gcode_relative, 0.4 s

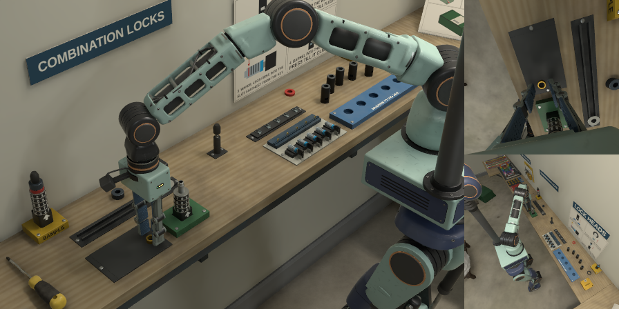R 369 537 36, 0 -1 -100, 100 0 0, 35. Base. Camera -614 1270 1154, 57 -56 -60, -71 -71 0

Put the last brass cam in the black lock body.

G91 G1 X0.0 Y0.0 Z-6.8
